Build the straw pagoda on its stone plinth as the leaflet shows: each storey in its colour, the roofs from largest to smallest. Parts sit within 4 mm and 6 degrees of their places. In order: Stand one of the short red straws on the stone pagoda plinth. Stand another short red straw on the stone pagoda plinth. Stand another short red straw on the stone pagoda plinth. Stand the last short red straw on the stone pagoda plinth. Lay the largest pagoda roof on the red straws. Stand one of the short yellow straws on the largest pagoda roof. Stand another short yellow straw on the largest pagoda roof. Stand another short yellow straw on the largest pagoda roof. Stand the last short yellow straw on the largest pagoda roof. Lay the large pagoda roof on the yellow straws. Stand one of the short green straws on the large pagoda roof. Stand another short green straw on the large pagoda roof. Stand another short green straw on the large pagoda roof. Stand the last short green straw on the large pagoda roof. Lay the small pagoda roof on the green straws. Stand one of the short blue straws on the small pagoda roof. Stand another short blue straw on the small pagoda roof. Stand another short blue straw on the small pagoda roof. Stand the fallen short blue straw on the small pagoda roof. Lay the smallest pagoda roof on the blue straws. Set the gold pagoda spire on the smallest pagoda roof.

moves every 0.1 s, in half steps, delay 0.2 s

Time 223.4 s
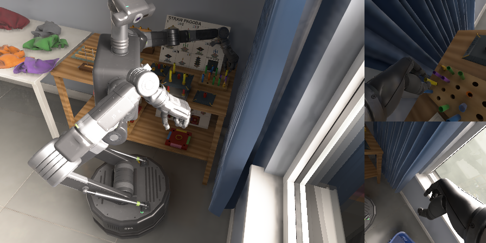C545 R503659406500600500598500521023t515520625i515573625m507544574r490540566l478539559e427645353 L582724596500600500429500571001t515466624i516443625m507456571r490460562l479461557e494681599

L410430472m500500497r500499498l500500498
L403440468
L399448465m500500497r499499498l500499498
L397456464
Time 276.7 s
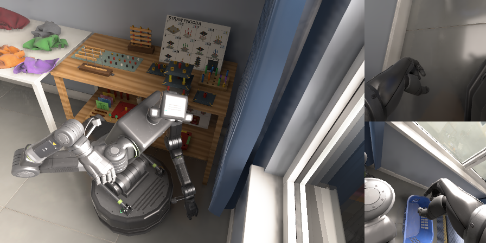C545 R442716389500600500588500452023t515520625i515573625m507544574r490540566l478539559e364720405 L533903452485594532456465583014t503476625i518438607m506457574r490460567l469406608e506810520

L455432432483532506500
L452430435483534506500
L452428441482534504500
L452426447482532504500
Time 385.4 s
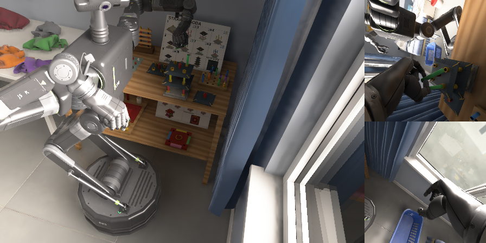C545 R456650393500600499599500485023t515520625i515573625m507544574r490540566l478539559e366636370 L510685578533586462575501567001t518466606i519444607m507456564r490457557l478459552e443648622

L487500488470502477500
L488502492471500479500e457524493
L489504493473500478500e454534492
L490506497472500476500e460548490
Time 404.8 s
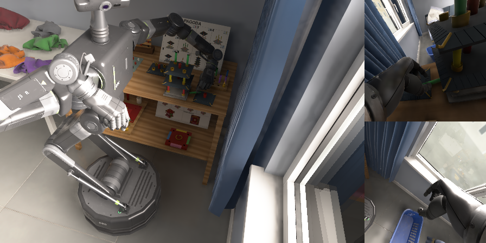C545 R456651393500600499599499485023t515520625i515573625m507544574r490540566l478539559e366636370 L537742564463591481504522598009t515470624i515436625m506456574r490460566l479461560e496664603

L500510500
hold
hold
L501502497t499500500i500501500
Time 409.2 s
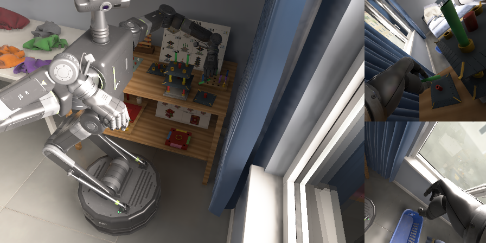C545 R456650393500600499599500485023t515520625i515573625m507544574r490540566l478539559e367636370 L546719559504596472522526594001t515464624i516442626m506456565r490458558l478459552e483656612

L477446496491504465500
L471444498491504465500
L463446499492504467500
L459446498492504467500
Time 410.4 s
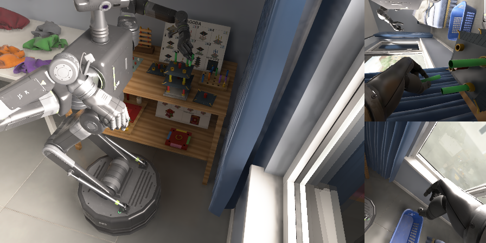C545 R456650393500600499599499485023t515520625i515573625m507544574r490540566l478539559e367636370 L520685558564563456547513587001t515464624i516442626m506456565r490458558l478459552e431648620

L429522510501500487500
L448532509504500494500
L471532509504500499500
L485526506503500501500
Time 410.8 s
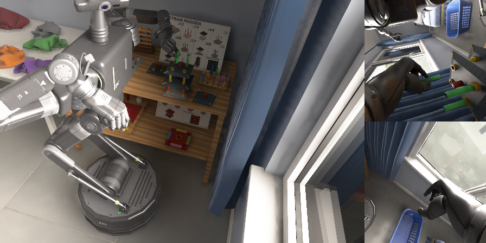C545 R456650393500600499599499485023t515520625i515573625m507544574r490540566l478539559e367636369 L502685561573552456549505587001t515464624i516442626m506456565r490458558l478459552e406661611

L495516504
hold
hold
hold
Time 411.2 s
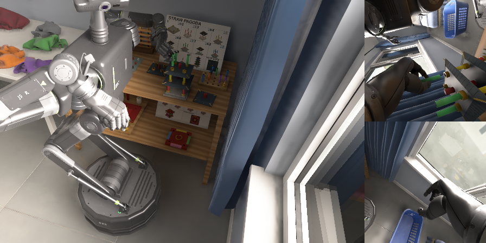C545 R456651393500600499599500485023t515520625i515573625m507544574r490540566l478539559e367636369 L497691562574552457549503587001t515464624i516442626m506456565r490458558l478459552e401662608

L502506499503500501500
L504512499505500502500
L504514499
L504512499
L503508501
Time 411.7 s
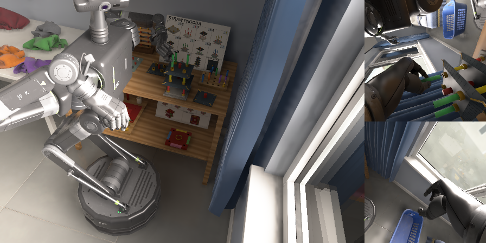C545 R456651393500600499599499485023t515520625i515573625m507544574r490540566l478539559e367636369 L497692562573553458549502587001t515464624i516442626m506456565r490458558l478459552e401662608

hold
L502502499
hold
hold
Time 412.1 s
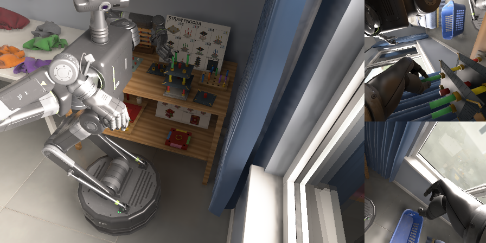C545 R456651393500600499599499485023t515520625i515573625m507544574r490540566l478539559e367636369 L497694562573554458549502587001t515464624i516442626m506456565r490458558l478459552e401662608

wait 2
L503502501
L503504501
L502504499
L502504499
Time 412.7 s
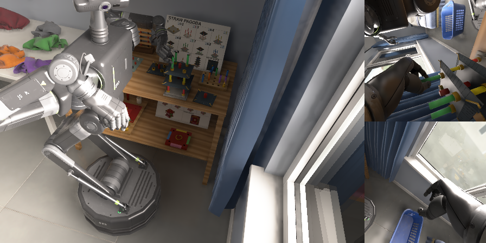C545 R456651393500600499599499485023t515520625i515573625m507544574r490540566l478539559e367636369 L497695562573554458549502587001t515464624i516442626m506456565r490458558l478459552e402662608

L502504499
hold
L502502499
hold
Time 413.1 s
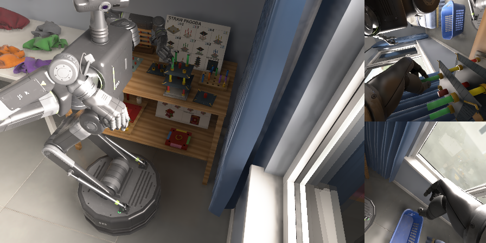C545 R456651393500600499599499485023t515520625i515573625m507544574r490540566l478539559e367636369 L497696562573554458549502587001t515464624i516442626m506456565r490458558l478459552e402662608

hold
hold
L502504499t501494498i501505498
L502508499t500498500i500502500
L502508499t500501500i500499500
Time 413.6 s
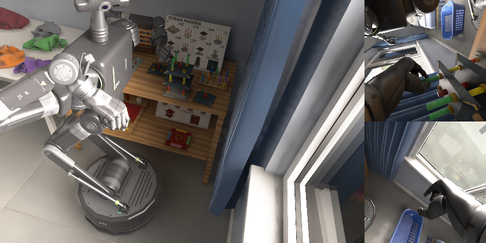C545 R456651393500600499599499485023t515520625i515573625m507544574r490540566l478539559e367636369 L497696562573554458549502587001t515464624i516442626m506456565r490458558l478459552e402662608

L502500499t500501500i500499500
L502482499t500502500i500498500
L502462499t500502500i499497500
L504444500t500505500i499495500m500500502r500500501l500500501
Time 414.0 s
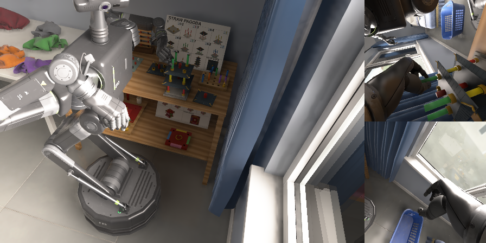C545 R456651393500600499599499485023t515520625i515573625m507544574r490540566l478539559e367636369 L497697562573554458549502587003t515466625i516440626m506456565r490458558l478459552e402663608

L510434503501498502500t500510500i499490500m500499503r500500503l500500503
L526442514502496506500t500511500i500489500m500499504r500501504
L547458527504492509500m500501507r500500504l501502505
L572480543503490514500m500502505r500500503l501502503
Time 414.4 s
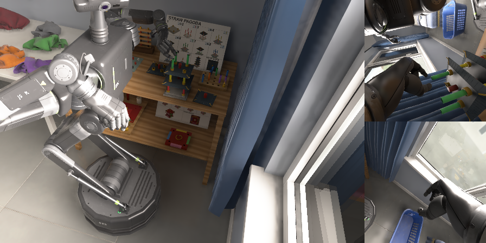C545 R456651393500600499599499485023t515520625i515573625m507544574r490540566l478539559e367636369 L498685563573555459548502588014t515473625i515433626m506455567r490458560l478459554e402660609

L589498554504486516500m500501504r500500502l500500502
L599514559505484519500m500500502r500500502l500500502
L599524559506482521500
L597534558508482522500
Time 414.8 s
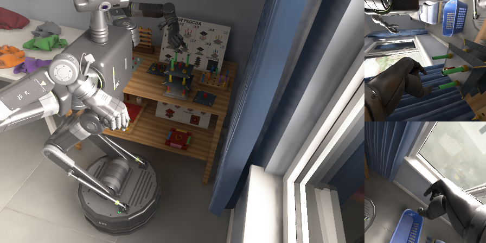C545 R456651393500600499599500485023t515520625i515573625m507544574r490540566l478539559e367636369 L513683573570563466541504591022t515479625i516427626m506457573r490459563l478460558e415655616

L592538557508480522500r500501501
L591542555508480522500
L591546553508480522500r500501501
L591552553508480522500
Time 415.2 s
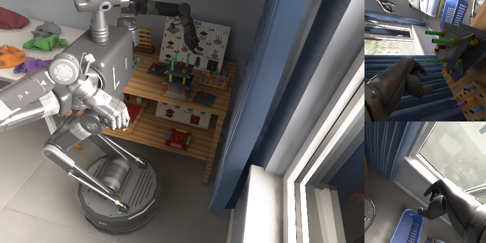C545 R456650393500600499599499485023t515520625i515573625m507544574r490540566l478539559e367636369 L533690585561576478528506596023t515479625i516427626m506456574r490459565l478461559e435651621

L591556553507480525500
L586560551507480523500
L583566550508482522500
L578572548510484520500
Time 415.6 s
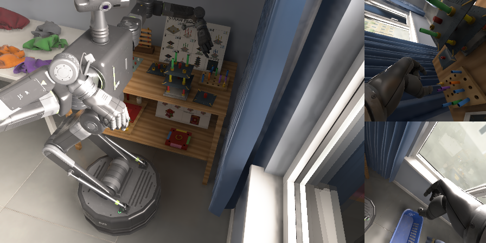C545 R456650393500600499599499485023t515520625i515573625m507544574r490540566l478539559e367636370 L551701597550586488514505599023t515479625i516427626m506456574r490460566l478460559e456650621

L569572540508486516500
L553570531507488512500
L536564523504490511500
L519548512
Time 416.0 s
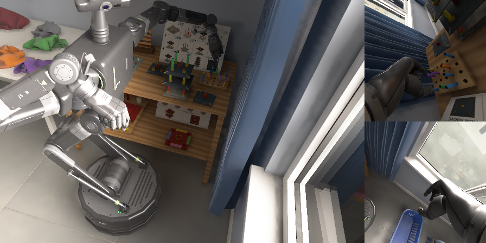C545 R456650393500600499599499485023t515520625i515573625m507544574r490540566l478539559e367636370 L565716606538592497503502600023t515479625i516427626m506456574r490460566l478460559e478653615

L508532503503496503500
L502516499
L500506500
hold
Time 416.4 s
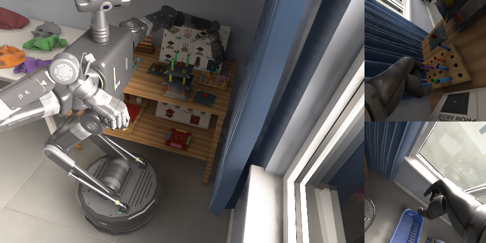C545 R456650393500600499599499485023t515520625i515573625m507544574r490540566l478539559e366636370 L569726609534594500498500600023t515479625i516427626m506456574r490460566l478460559e487658610

hold
L501518497t500496500i499504500
L503536497t500494500i499506500
L503536497i500506500
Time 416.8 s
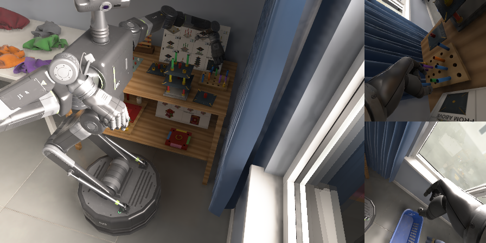C545 R456650393500600499599499485023t515520625i515573625m507544574r490540566l478539559e366636370 L569727609534594500498500600022t515479625i516427626m506456574r490460566l478460559e487658610

L504522499t500495500i500507500
L502510499t500495500i501507500
Lt500495500i501507500
Lt500495500i501507500
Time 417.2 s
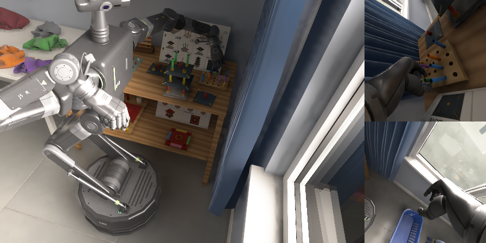C545 R456650393500600499599500485023t515520625i515573625m507544574r490540566l478539559e367636370 L569733609534594500498500600012t515472625i515435626m506456574r490460566l478460559e489661608

Lt500495500i501507500
Lt500495500i501507500
Lt500499499i500505499
L502498499t500495498i500506497m500500499r500500499
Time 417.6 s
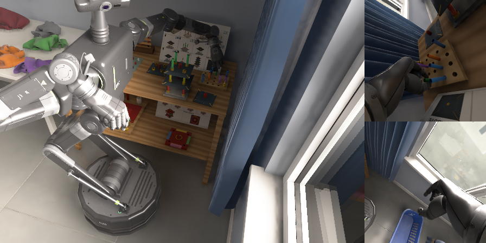C545 R456650393500600499599499485023t515520625i515573625m507544574r490540566l478539559e366636370 L569733609534594501498500600003t515467625i516442626m506456574r490460566l478460559e489661608

L502484499t501491497i501508496m500500497r500500497l501500497
L501464497i501507497
L502438499500502500500m500500497r500500497
L503422501m500500497r500500497l500500498
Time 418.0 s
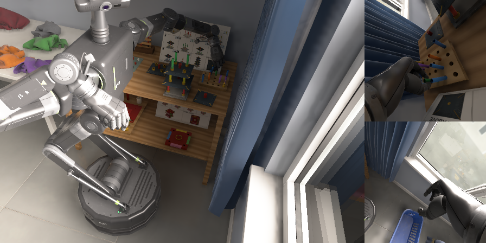C545 R456650393500600499599500485023t515520625i515573625m507544574r490540566l478539559e366636370 L569731609534594500498500600002t515467624i516444625m506456572r490460564l479460558e489660608

L508414503500504500500i501508498m500500497l500500498
L508412503501506502500m500500497r500500497l500500498
L505410502501506502500m500500497l501499498
L498412494500506500500
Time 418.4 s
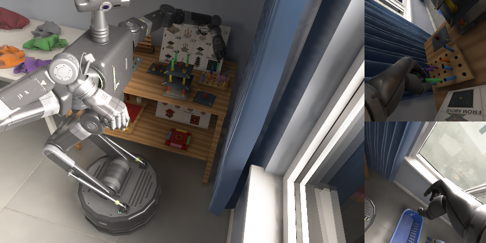C545 R456650393500600499599499485023t515520625i515573625m507544574r490540566l478539559e367636370 L570715610535594500501500600001t515466624i516444626m506456569r490460561l479460555e486656610

L488414485500506500500m500500497r500499498l500499498
L476420475500506500500
L466428466500506500500
L458436458500506500500r500498499
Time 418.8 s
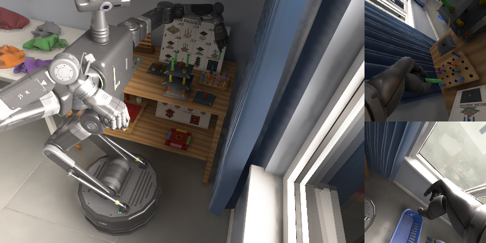C545 R456650393500600499599500485023t515520625i515573625m507544574r490540566l478539559e367636370 L568697608534594498505500600001t515466624i516444626m507456565r490459558l479459553e485652611

L453444449500506500500
L448452447498506501500
L445458444499506503500
L444464442499506503500
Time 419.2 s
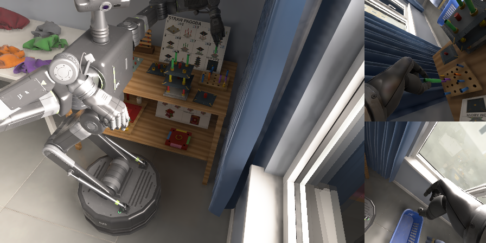C545 R456650393500600499599500485023t515520625i515573625m507544574r490540566l478539559e367636370 L559685599535594497509499600001t515466624i516444626m507456565r490458557l478459552e475650616

L441468441500508500500
L439470442500508500500
L439474442498506501500
L441478439498506501500e462510508
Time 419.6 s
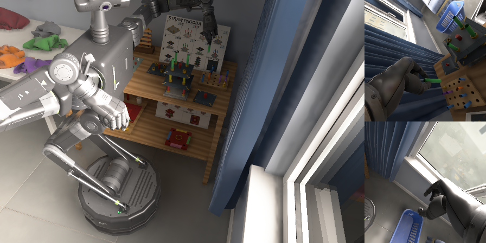C545 R456650393500600499599500485023t515520625i515573625m507544574r490540566l478539559e367636370 L546677588534594496514499599001t515466624i516444626m507456565r490457557l478459552e465650619

Re495498504 L440484437498506501500e466514506
L438490438498508501500
L438496438498508501500
L437506440501506502500
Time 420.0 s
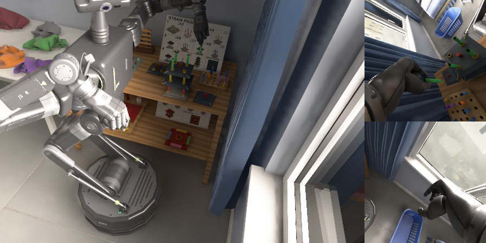C545 R456650393500600499599500485023t515520625i515573625m507544574r490540566l478539559e367636370 L533673575534594494518500598001t515466624i516444626m507456565r490457557l478459552e457652621

L439516442501506502500
L445526446
L458540456498504501500
L471546468498504501500
